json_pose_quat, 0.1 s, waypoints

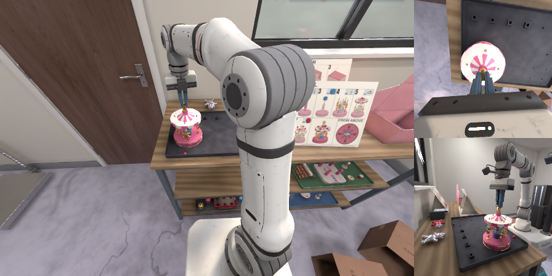R 525 226 210, 1 0 -100, 22 -98 1, 7. Base. Camera 5 147 518, 71 -3 -71, -4 -100 0
{"arm": {"position": [0.525, 0.226, 0.210], "rotation": [0.002, 0.994, 0.111, 0.003], "gripper": 0.007}, "base": [0.000, 0.000, 0.000]}

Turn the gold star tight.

{"arm": {"position": [0.524, 0.225, 0.210], "rotation": [0.003, 0.999, 0.048, 0.003], "gripper": 0.000}}
